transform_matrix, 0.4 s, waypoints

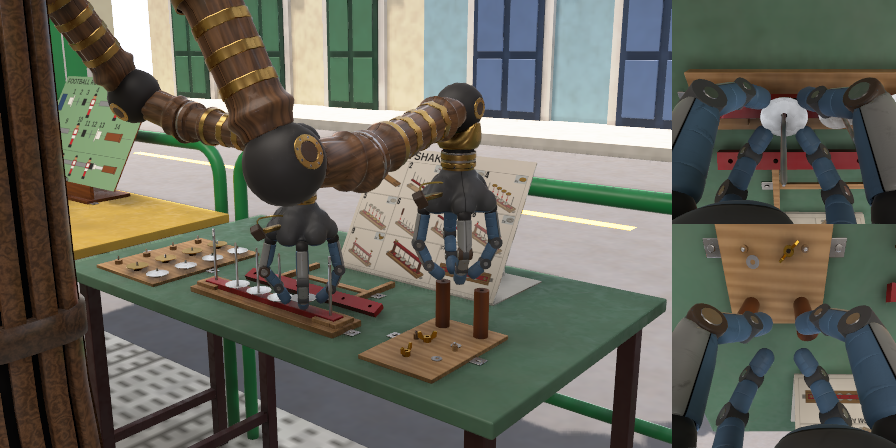R 537 -423 113, 0 0 -100, 71 70 0, 39, tips 0 -30 179, 29 0 179, 0 29 179, -29 0 179. L 419 -160 41, 0 1 -100, -70 71 0, 44, tips 0 32 179, 32 0 178, 0 -32 179, -33 0 178. Base. Camera -557 -1135 520, 72 65 -24, 67 -74 -2
right matrix: -0.701 0.713 -0.001 0.537 0.713 0.701 0.000 -0.423 0.001 0.000 -1.000 0.113; gripper: 0.039; thumb: 0.000 -0.030 0.179; index: 0.029 0.000 0.179; middle: 0.000 0.029 0.179; ring: -0.029 0.000 0.179
left matrix: -0.710 -0.704 -0.001 0.419 -0.704 0.710 0.006 -0.160 -0.004 0.005 -1.000 0.041; gripper: 0.044; thumb: 0.000 0.032 0.179; index: 0.032 0.000 0.178; middle: 0.000 -0.032 0.179; ring: -0.033 0.000 0.178
base: 0.000 0.000 0.000

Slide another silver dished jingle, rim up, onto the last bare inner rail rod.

right matrix: -0.701 0.713 -0.001 0.537 0.713 0.701 0.000 -0.423 0.001 -0.001 -1.000 0.113; gripper: 0.040; index: 0.030 0.000 0.179; middle: 0.000 0.030 0.179; ring: -0.030 0.000 0.179
left matrix: -0.711 -0.704 0.002 0.418 -0.704 0.711 0.001 -0.160 -0.002 -0.001 -1.000 0.028; gripper: 0.030; thumb: 0.000 0.029 0.177; index: 0.029 0.000 0.177; middle: 0.000 -0.027 0.176; ring: -0.029 0.000 0.177
